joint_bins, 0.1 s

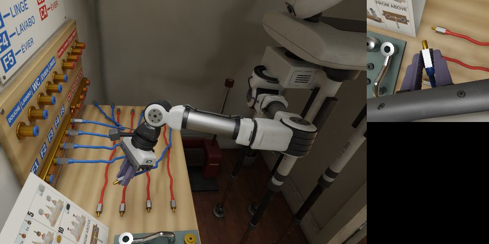R joints -81 103 88 100 -82 -71 -49, 775 301 156, 41 21 -89, 44 -90 -1, 18. Torso joints 643. Camera 737 754 709, -19 -78 -60, -98 15 12

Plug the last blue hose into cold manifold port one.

139 124 126 108 121 131 161 1 128
